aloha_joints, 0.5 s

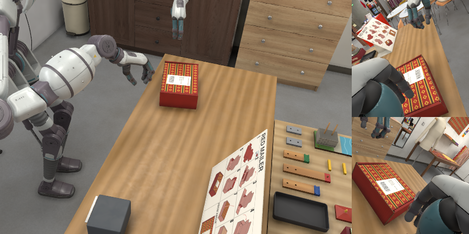R joints 27 60 -27 138 35 -62 33, 522 -195 192, 16 7 -98, 89 42 18, 24, tips 22 36 153, 30 80 155, 6 80 154. L joints 116 52 -118 98 -53 45 120, 669 190 219, 0 -1 -100, -10 100 -1, 56, tips 21 -20 153, 29 -96 155, 5 -97 154. Torso joints 524. Base. Camera 629 -1381 1050, 4 75 -66, 100 2 8
[2.026, 0.911, -2.052, 1.714, -0.921, 0.780, 2.099, 0.47, 0.021, -0.020, 0.153, 0.029, -0.096, 0.155, 0.005, -0.097, 0.154, 0.468, 1.040, -0.470, 2.413, 0.610, -1.085, 0.581, 0.20, 0.022, 0.036, 0.153, 0.030, 0.080, 0.155, 0.006, 0.080, 0.154, 0.524, 0.000, 0.000, 0.000]

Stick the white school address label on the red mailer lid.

done
